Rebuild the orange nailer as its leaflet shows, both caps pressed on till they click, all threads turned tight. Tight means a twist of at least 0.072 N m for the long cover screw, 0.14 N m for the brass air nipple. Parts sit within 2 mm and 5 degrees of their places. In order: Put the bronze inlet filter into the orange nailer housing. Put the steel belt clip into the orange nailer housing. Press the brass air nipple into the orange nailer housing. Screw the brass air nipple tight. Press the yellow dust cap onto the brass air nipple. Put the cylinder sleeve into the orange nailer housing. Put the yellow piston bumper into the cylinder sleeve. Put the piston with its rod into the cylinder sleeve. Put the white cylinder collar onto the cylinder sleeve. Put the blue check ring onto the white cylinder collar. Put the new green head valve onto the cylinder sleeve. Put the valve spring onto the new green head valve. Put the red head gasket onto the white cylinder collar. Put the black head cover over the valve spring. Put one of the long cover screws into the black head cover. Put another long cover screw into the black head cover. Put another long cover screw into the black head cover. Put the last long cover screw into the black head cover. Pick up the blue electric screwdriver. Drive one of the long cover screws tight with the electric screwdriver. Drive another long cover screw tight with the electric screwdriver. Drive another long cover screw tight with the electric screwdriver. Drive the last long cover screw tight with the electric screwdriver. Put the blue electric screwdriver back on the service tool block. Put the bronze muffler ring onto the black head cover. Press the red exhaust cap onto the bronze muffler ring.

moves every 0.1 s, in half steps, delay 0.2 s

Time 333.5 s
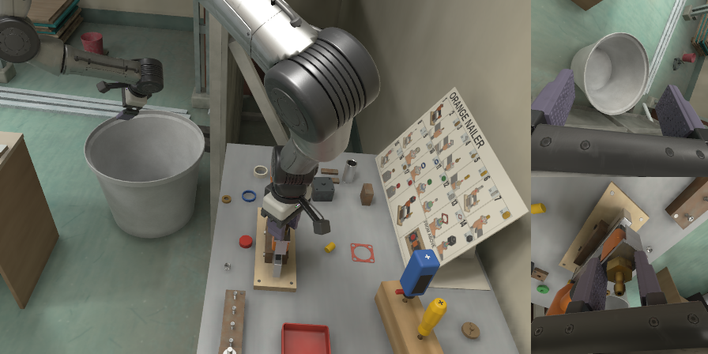C543 R522679405500600500440500420034e520564360 L406691534441572536483446582094e366621489

R500500500500398500500
R500498500500422500500
R500500500500464500500
R500500500
R500500500500500500500
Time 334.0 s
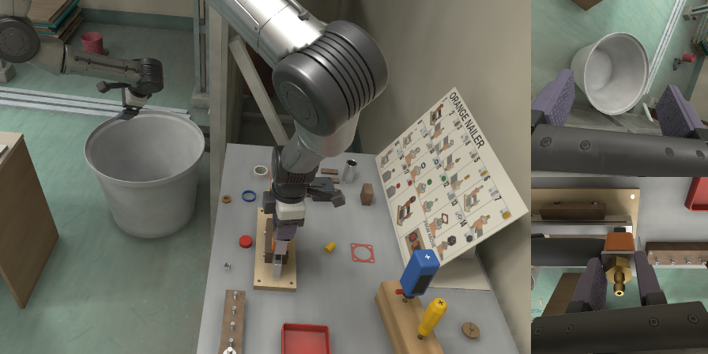C543 R523679405500600500518500402034e522563361 L406691534441572536483446582094e366621489

R500500500500500500492
hold
hold
hold
R500500500500500500492
hold
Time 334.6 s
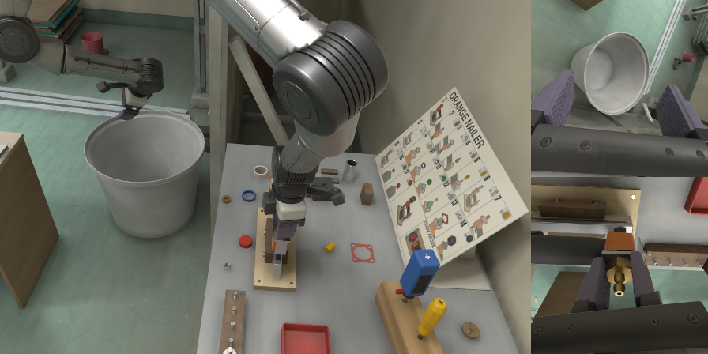C543 R523679405500600500519500402026e522563362 L406691534441572536483446582094e366621489

hold
hold
R500500500500500500492
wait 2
R500500500500542500500
R500500500500586500500
R500500500500602500500
R500500500500596500500
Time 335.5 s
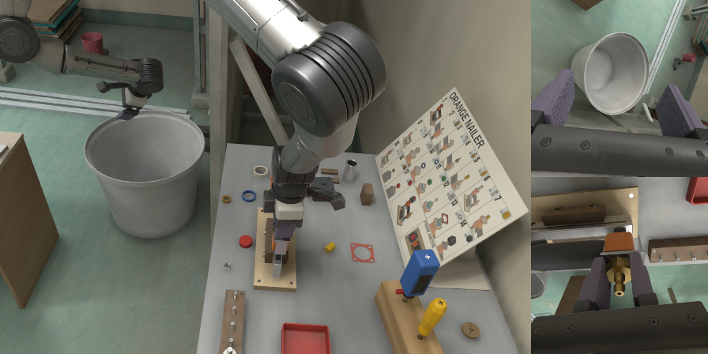C543 R523679405500600501498501400024e522563361 L406691534441572536483446582094e366621489

R500500500500572500500
R500500500500548500500
R500500500500536500500
R500500500500534500500
R500500500500534500500
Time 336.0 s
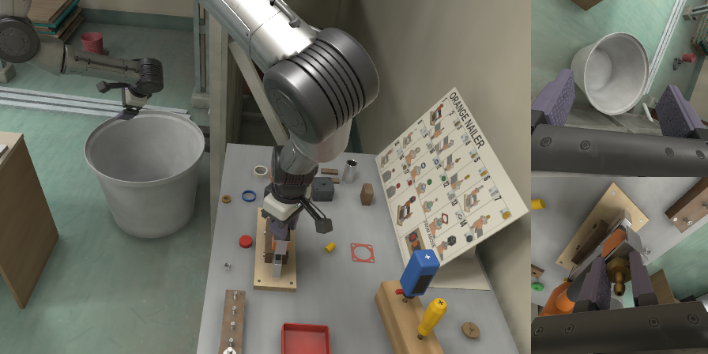C543 R523679405500600500434501425024e520564359 L406691534441572536483446582094e366621489

R500500500500534500500
R500500500500532500500
R500500500500492500500
hold
hold
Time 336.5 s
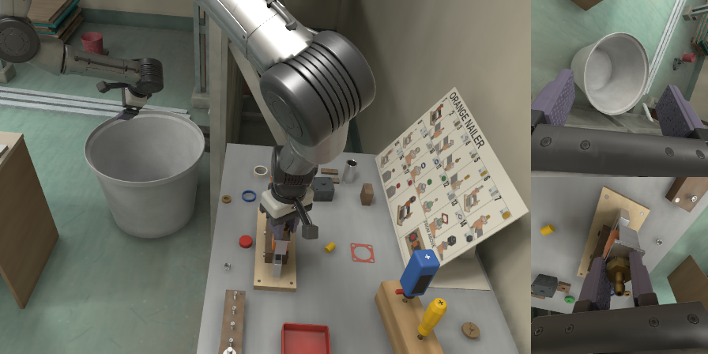C543 R523679404501600500416501446024e519565359 L406691534441572536483446582094e366621489

hold
hold
R500500500500536500500
R500500500500570500500
R500500500500582500500
R500500500500584500500
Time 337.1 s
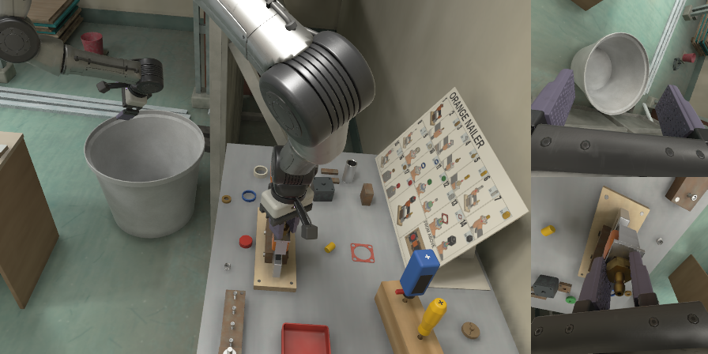C543 R522679404501600500411501454024e519565359 L406691534441572536483446582094e366621489

R500500500500584500500
R500500500502584500500
R500500500502584500500
R502500500502582500500
R502500500500574500500
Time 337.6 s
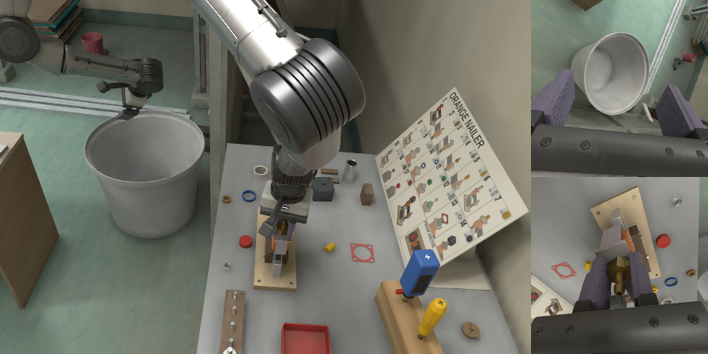C543 R522679404501600500405501531024e516566357 L406690534441572536483446582094e366621489

R502500500500564500500
R502500500500558500500
R502500500500558500500
R502500500502558500500
R502500500502558500500
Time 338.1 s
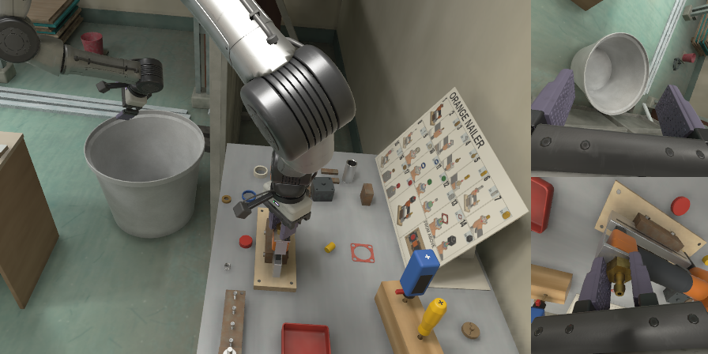C543 R522679405501600500442501582024e513568356 L406690534441572536483446582094e366621489

R502500500500558502500
R502500500500558502500e498500498
R502500500500558500500
R502500500502560500500
R502500500502560500500
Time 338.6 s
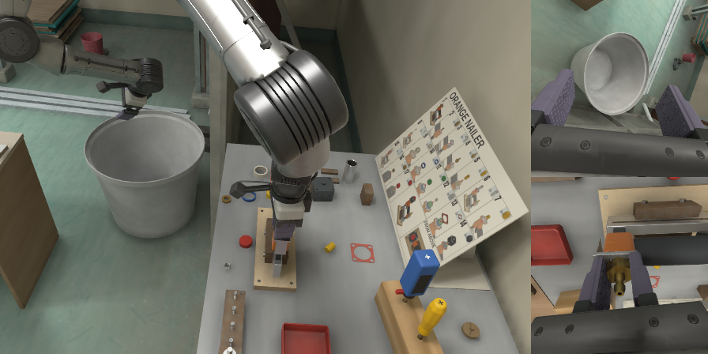C543 R522679405500600500494500600024e512569355 L406690534441572536483446582094e366621489

R502500498500558500500
R502500498500558500500
R502500498500558500500
R500500500500496500500
R500500500500470500492
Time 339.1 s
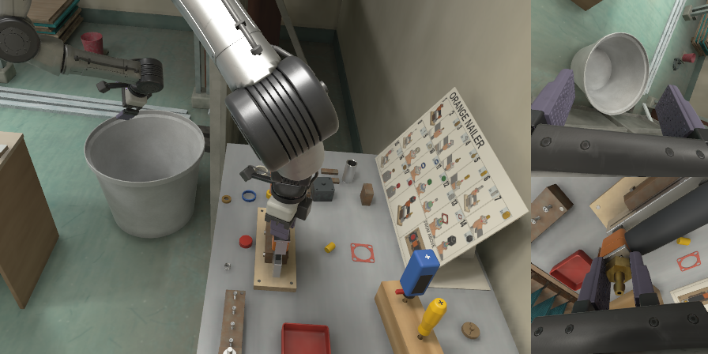C543 R523679405500600500547500588026e509570353 L406690534441572536483446582094e366621489

hold
hold
hold
R500500500500500500511
hold
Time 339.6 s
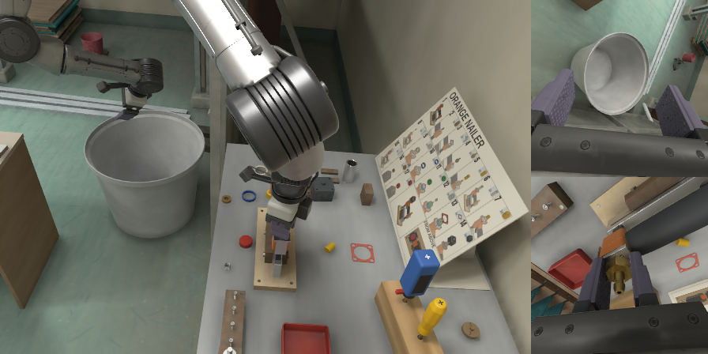C543 R523679405500600500540500592025e509570353 L406691534441572536483446582094e366621489

hold
hold
R498498500
R498478500
R500452500500500500515
R502442500500496500500
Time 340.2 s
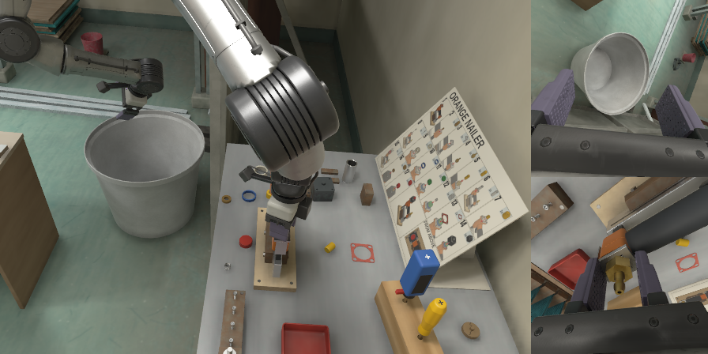C543 R522678405500600500540500592036e509570353 L406691534441572536483446582094e366621489

R502444500500488500500
R511462507500478500500
R526482515500470500500
R535496522500466500500
R537500524500464500500
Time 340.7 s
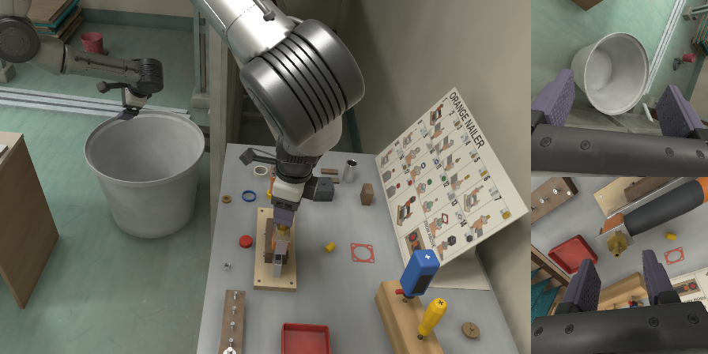C543 R524665405501600500529500596051e513559351 L406691534441572536483446582094e366621489

R537500522500466500500
R537500522500466500500
R537500522500466500500
R537500522500466500500
R537500522500464500500
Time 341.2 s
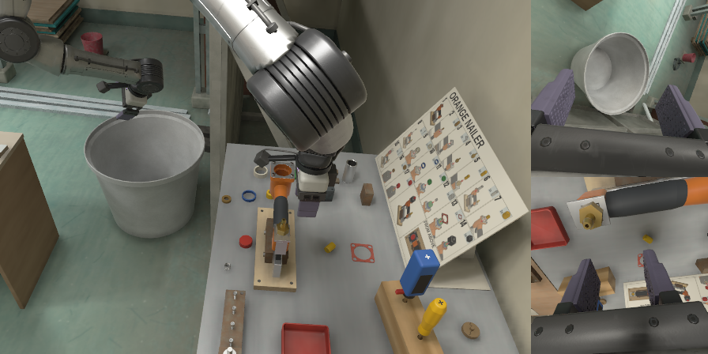C543 R534665412500600500496500600051e515563354 L406691534441572536483446582094e366621489

R537500524500464500500
R537498524500466500500
R537500522500466500500
R537500522500466500500
R537500522500466500500
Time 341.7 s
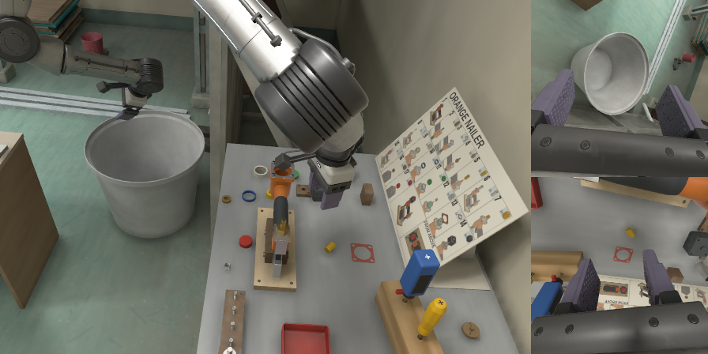C543 R544665418500600500464500593051e517568359 L406690534441572536483446582094e366621489

R537500522500466498500
R535500522500466498500
R528500519500472500500
R521498512500480500500
R511500507500490500500
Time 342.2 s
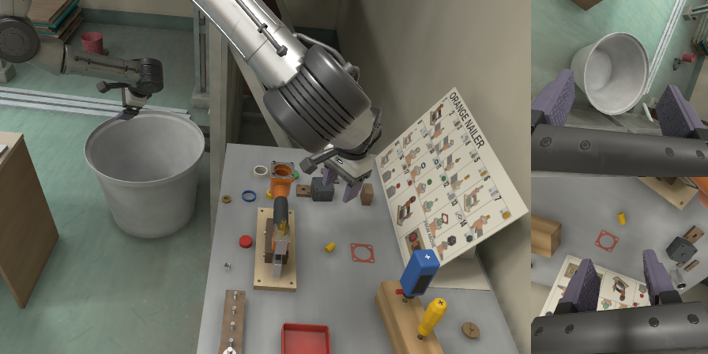C543 R554665424500600500436500577051e520572365 L406691534441572536483446582094e366621489

hold
R500500500
hold
hold
R500506500 L500506500
R500516500e502512500 L500516500e500516500
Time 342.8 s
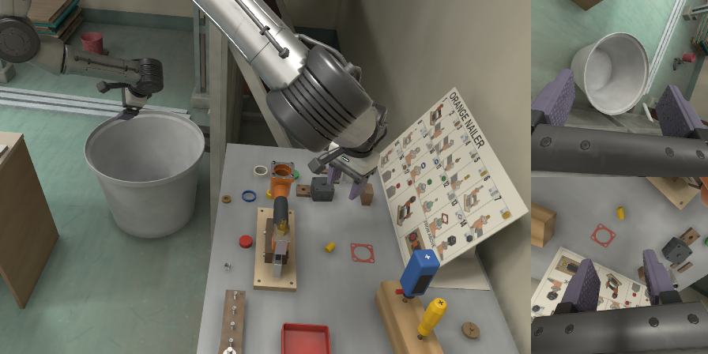C543 R556665425500600500431500573051e521573367 L406691534441572536483446582094e366621489

R500530500e504526500 L500528500e498532498
R500540500e502538500 L500540500e498542500
R500548500e498546502 L500550500e502542502
R500552500e498548502 L500552500e504542502
R500546500e498544502 L500546500e502542500
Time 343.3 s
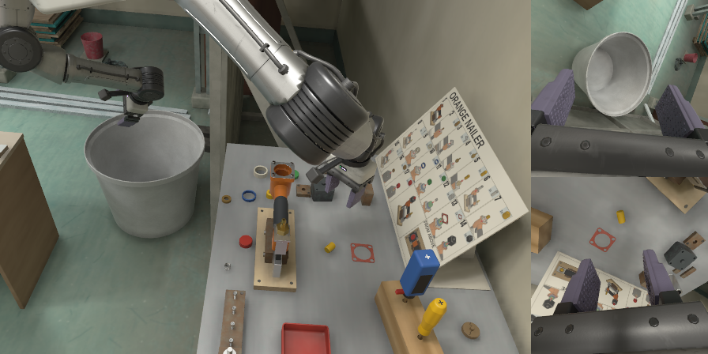C543 R556673425500600500431500573051e522579367 L406698534441572536483446582094e366626489

R500540500e500542500 L500540500e500542500
R500540500e500540500 L500540500e498542500
R500540500e500540500 L500540500e498542500
R500540500e500540500 L500540500e500542500
R500540500e500540500 L500540500e500540500
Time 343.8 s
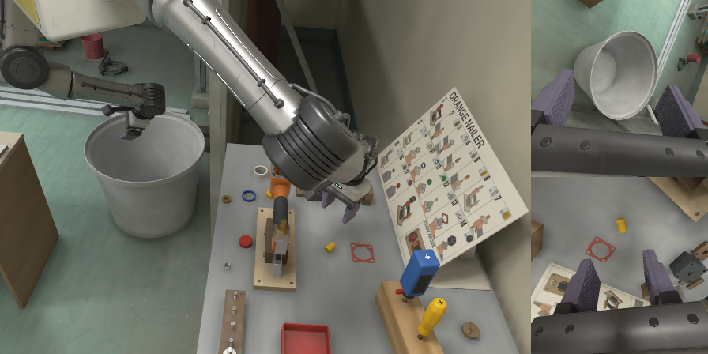C543 R556685425500600500431500573051e521591368 L406710534441572536483446582094e367638489

R500542500e500540500 L500542500e500540500
R500540500e500542500 L500540500e500540500
R500540502e500542500 L500540500e500540500
R500538500e500540500 L500538500e500540498
R500534500e502536498 L500534500e498540498
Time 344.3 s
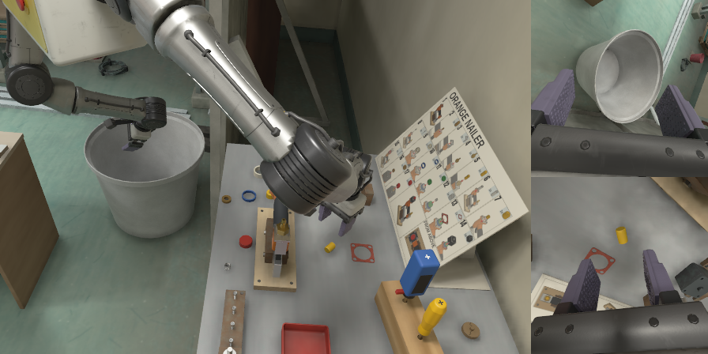C543 R556696425500600500431500573051e521602368 L406722534441572536483446582094e367649490

R500524500e501528494 L500524500e496536496
R500512500 L500512500e496520498
hold
hold
hold
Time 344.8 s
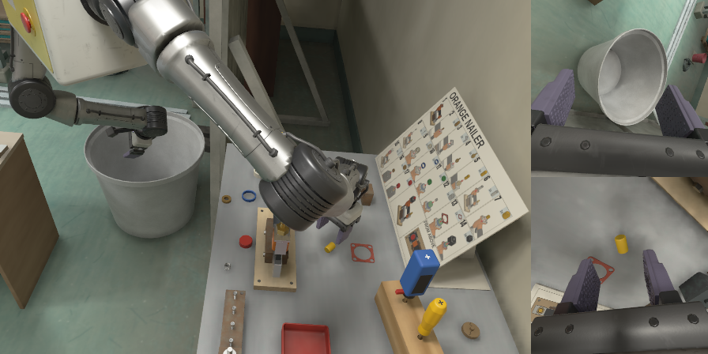C543 R556703425500600500431500573051e522610367 L406728534441572536483446582094e366658489

hold
R500526500
R502548500500498500500
R500554502
R500544502
R500524500
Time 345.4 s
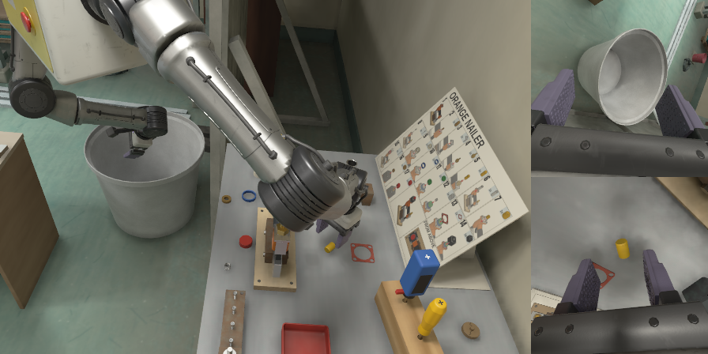C543 R556708425500600500431500572051e521614369 L407728534441572536483446582094e366658489

R500508500
hold
hold
R502516504500498500480
R505534507500496500500
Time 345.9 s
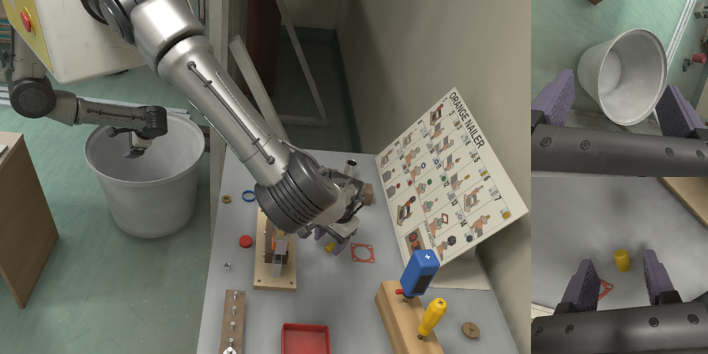C543 R556714425500600500431500572051e520618372 L407728534441572536483446582094e366658489

R503542508
R502538504
R502524500
R502508500500500498500
R500500500
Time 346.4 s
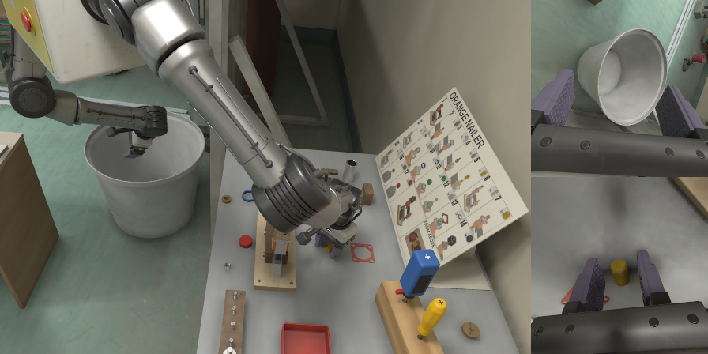C543 R557722427500600500429500571034e519623376 L406728534441572536483446582094e366658489

R500500500500500500469
R500500500
hold
hold
hold
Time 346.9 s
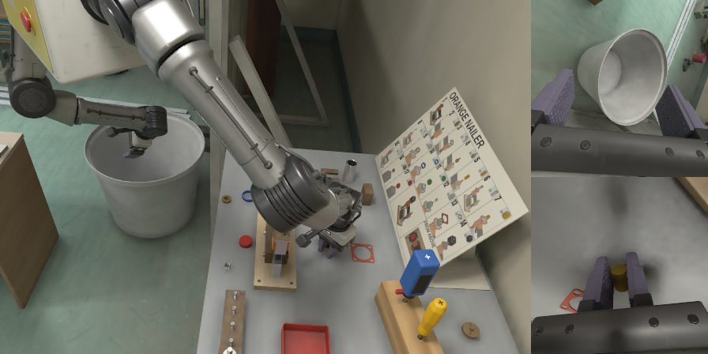C543 R557723426500600500429500571017e519624377 L406728534441572536483446582094e366658489

hold
R496480496496502504500
R491460493495506509500
R487454489490512515500
R480460486485518524500
R476460485485520528500
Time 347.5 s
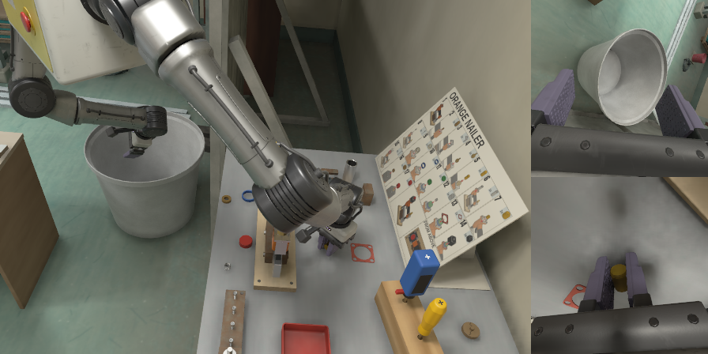C543 R556719426497600498431499572017e520621375 L406728534441572536483446582094e366658489

R474460483483520528500
R476460483483520526500
R476460487483520526500
R476458485483520528500
R476458485485520528500
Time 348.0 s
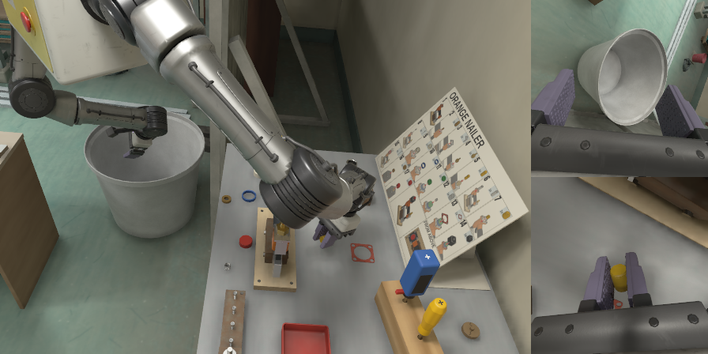C543 R550707422473595486446497584017e522617374 L407728534441572536483446582094e366658489

R476458485485520526500
R476458485483520526500
R476458487487520530500
R477458489491520531500
R476456487493520531500
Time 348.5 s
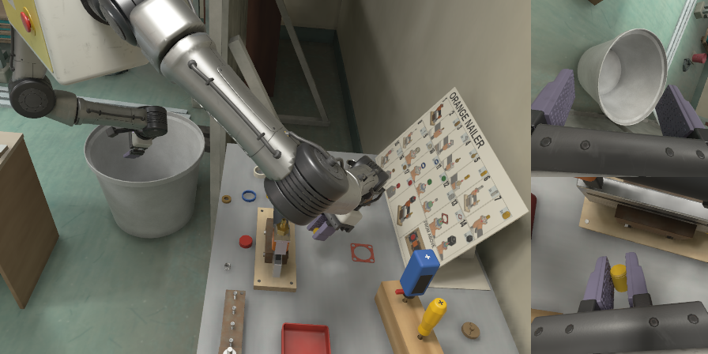C543 R544696417448583480463499593017e524614373 L406728534441572536483446582094e366658489

R476456487495520531500
R477458489497520530500
R477456489497520530500
R477456489497520530500
R477456489496520533500
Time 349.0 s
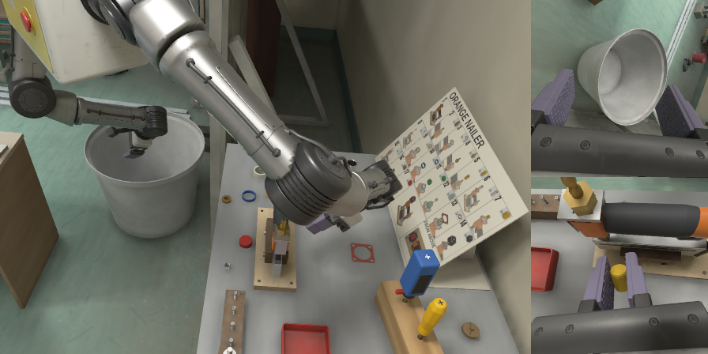C543 R537684414423563489482496598017e524611370 L406728534441572536483446582094e366658489

R479456490496520533500
R479456490497520530500
R477458489497520530500
R476460487497518530500e496480482
R474464485502520532500
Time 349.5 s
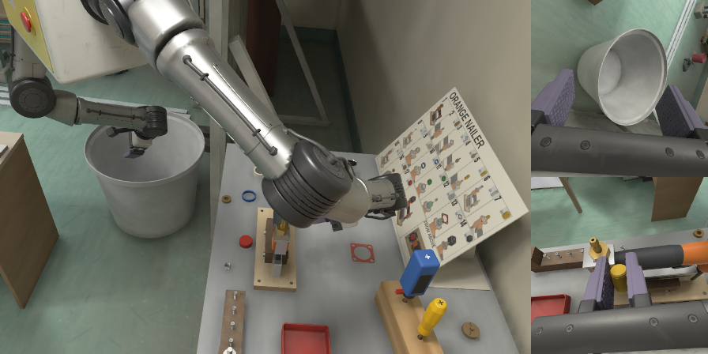C543 R531672411408538503502497600017e522608366 L407728534441572536483446582094e366658489

R472466483506520532500
R472474481505520530500
R474484485505518528500
R481504488504514520500
R487522493501506510500
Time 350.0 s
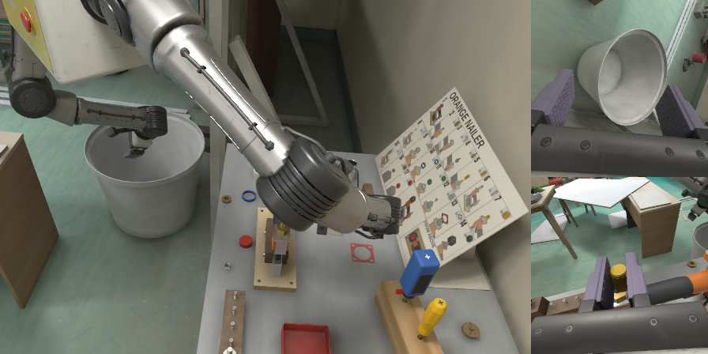C543 R524662407403510521521499598017e520603360 L406728534441572536483446582094e366658489

R494520497500502504500
hold
hold
R500500500
hold
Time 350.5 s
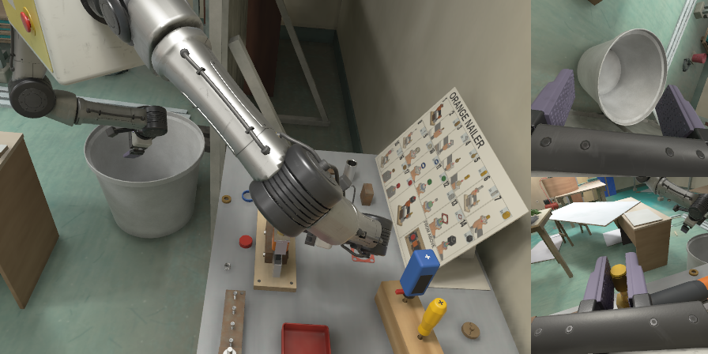C543 R521665405404500528528500596017e518606360 L406728534441572536483446582094e366658489

R500504500
R500506500
R500508500
R500510500
R500510500
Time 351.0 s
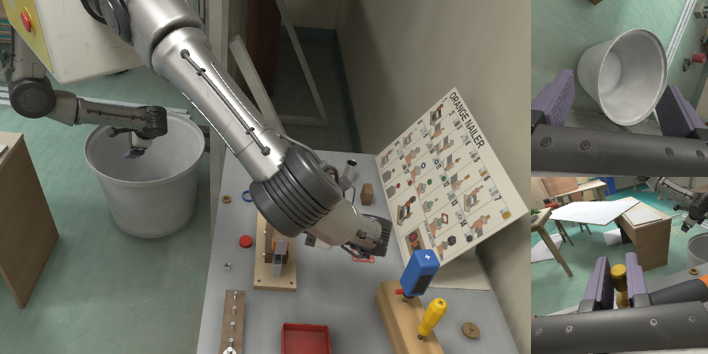C543 R521665405404500528528500596017e518606360 L407728534441572536483446582094e366658489

R500510500
R500510500
R502510500
R502510500
R500512498
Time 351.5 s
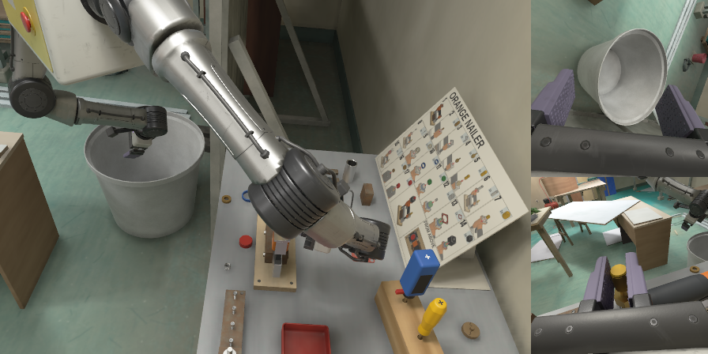C543 R520668405404500528528500596017e518609361 L406728534441572536483446582094e366658489

R502512498
R502510500
R502510500
R502510498
R502514498
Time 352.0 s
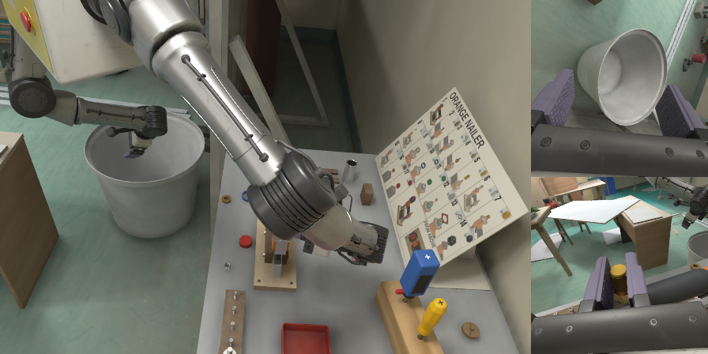C543 R520671405404500528528500596017e517611363 L406728534441572536483446582094e366658489

R502516498
R500500500500500500500
R500500500500500498500
hold
hold
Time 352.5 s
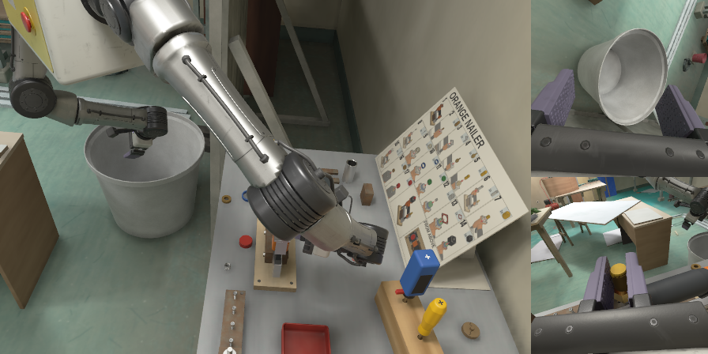C543 R520671405404499528528500596017e517612363 L407728534441572536483446582094e366658489

hold
hold
R502498498500500498500
R502496498
hold
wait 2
